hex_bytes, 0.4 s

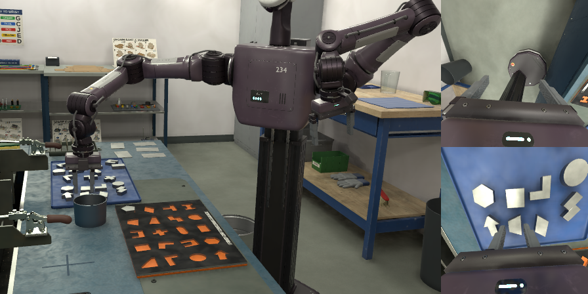R -425 585 1588, 0 100 0, 97 0 25, 39. L 349 340 1468, 17 96 21, -91 23 -34, 110. Base. Camera 621, 1 26 97, 100 -4 0

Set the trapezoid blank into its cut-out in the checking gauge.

8038098A08117F97FFFFF800800800800800800000800800800
